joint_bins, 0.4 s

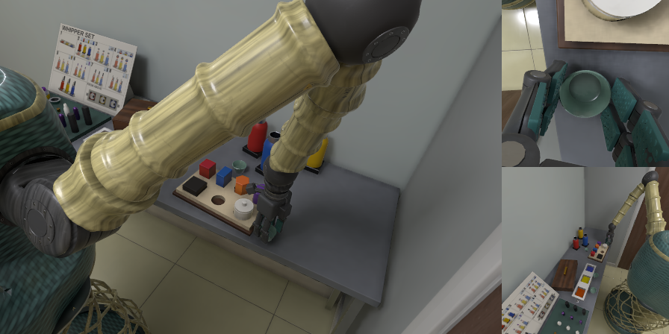R joints 159 39 -18 136 -74 -27 -35, 458 -443 39, 2 0 -100, 96 -28 2, 49. Torso joints 635. Base. Camera -137 -627 765, 71 32 -63, 48 -87 10

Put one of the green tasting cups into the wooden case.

149 129 132 131 148 109 115 87 128 128 128 128
